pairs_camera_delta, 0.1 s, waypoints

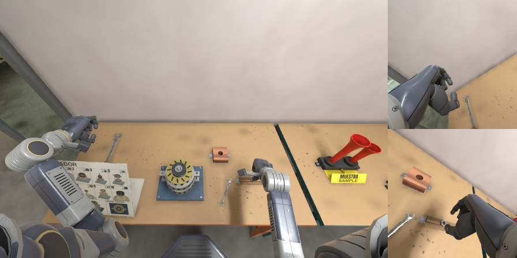R 284 213 735, 3 62 78, 25 -76 60, 17, tips 15 25 124, 15 69 125, 7 44 74, -10 40 66, -22 39 60. L -389 13 614, 0 28 96, 0 96 -28, 9, tips 17 -30 106, 18 -64 108, 7 -44 74, -10 -40 66, -21 -39 60. Base. Head 0 50. Camera 810, 0 -64 -77

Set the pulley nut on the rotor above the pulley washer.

R: position x=+19 y=+10 z=+13 rotation rx=-0.5 ry=+2.1 rz=+3.7 grip=+1 thumb thumb_x=+0 thumb_y=+0 thumb_z=+0 index index_x=+0 index_y=+0 index_z=+0 middle middle_x=+0 middle_y=+0 middle_z=+0 ring ring_x=+0 ring_y=+0 ring_z=+0 little little_x=+0 little_y=+0 little_z=+0 | L: position x=+0 y=+0 z=+0 grip=-1 thumb thumb_x=+0 thumb_y=+0 thumb_z=+0 index index_x=+0 index_y=+0 index_z=+0 middle middle_x=+0 middle_y=+0 middle_z=+0 ring ring_x=-1 ring_y=+0 ring_z=+0 little little_x=+0 little_y=-1 little_z=+0 | base forward=+0 left=+0 turn_left=+0.0
